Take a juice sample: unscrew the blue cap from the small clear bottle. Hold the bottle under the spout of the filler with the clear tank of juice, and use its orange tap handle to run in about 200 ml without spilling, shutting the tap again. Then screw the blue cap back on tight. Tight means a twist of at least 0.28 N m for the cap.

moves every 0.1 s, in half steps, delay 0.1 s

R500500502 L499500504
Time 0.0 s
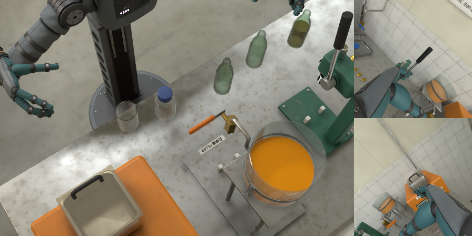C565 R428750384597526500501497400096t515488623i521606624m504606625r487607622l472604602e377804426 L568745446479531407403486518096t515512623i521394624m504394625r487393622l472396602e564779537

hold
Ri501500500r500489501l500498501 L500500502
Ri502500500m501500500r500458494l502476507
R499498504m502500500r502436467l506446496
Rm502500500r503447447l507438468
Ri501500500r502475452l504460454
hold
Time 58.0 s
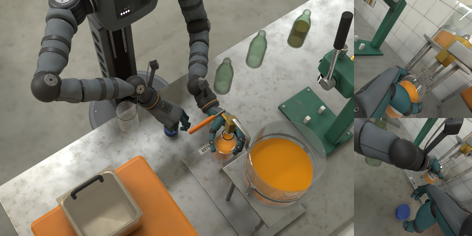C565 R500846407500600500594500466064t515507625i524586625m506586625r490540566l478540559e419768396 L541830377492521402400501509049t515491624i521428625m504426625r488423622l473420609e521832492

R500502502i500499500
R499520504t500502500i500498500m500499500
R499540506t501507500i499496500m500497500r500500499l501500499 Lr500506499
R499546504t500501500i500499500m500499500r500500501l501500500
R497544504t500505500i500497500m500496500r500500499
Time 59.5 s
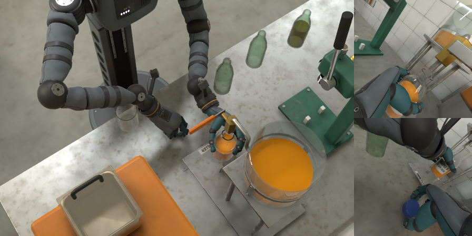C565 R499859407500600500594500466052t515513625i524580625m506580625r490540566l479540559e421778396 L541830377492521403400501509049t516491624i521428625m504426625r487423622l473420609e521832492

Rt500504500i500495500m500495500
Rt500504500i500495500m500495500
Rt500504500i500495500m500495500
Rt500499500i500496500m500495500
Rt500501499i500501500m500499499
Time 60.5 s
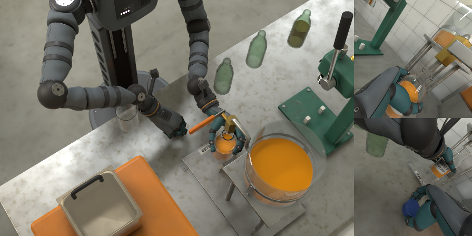C565 R499859407500600500594500466039t516520624i524573625m506574625r490540563l479540557e420777396 L541830377492521403400501509049t516491624i521428625m504426625r487423622l473420609e521832492

R497446504500498500500l501501498
R493428503500496500500r500500497l501501498
R486418502500492500500r500500497l500501498
R480416501500490502500e472428512
R477416503500488502500t503534489r500501497l500500498e463440515 L495498507
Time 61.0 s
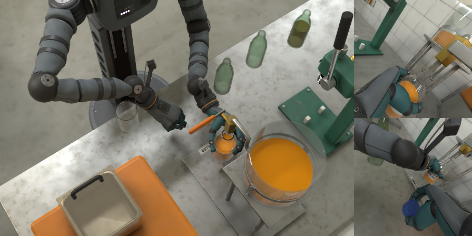C565 R497841407500600500595500470038t515519624i524572625m506573625r491540559l479541554e414763397 L541830377492521402400501509049t516491624i521428625m504426625r487423622l473420609e521833492

R477414503500488500500e453464515 L490496515502504500500
R475414502500488500500l500501498e453466519 L478496523502508500500
R475416504500488502500 L471496532500510502500
R479416505500488502500r499501499 L461496543500514502500
R481414507500486500500 L454494552500518500500
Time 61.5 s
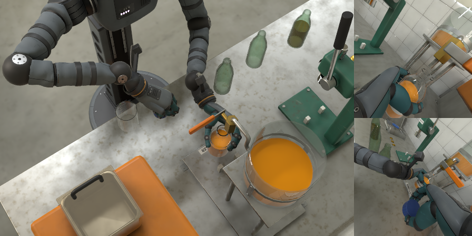C565 R490818407500600500598500481038t515519624i524572625m506573625r491541557l478542551e401753403 L536830382486521403401500515049t516491624i521428625m504426625r487423622l473420609e523835499

R495422518500486500500 L449496555500518500500e516504553
R522434531502484502500r500502499 L445496555500520500500e517500551
R545452541502484502500 L447496555500524500500t500466495m500514495r501507498e523496552
R556476545500486500500 L450496553500528500500e533490553
R554494542500490500500 L450496553500532500500e541482551
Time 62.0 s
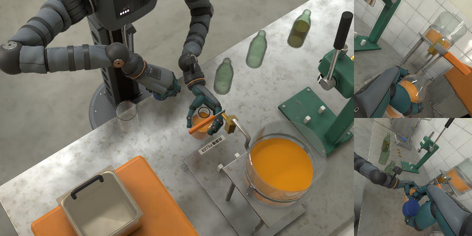C565 R495800414500600500600500495038t515519624i524572625m506573625r490543556l478542551e407746404 L521829397467521408406500534049t515492624i521428625m504427625r488423622l473420609e528835515

R545500537500492500500 L448498553500536500500e548474547
R530498527 L452498550500534500500e546472541
L457496544500530500500e540472532
L460498537500526500500e533474523
R498500502 L467498532500522500500e528478516
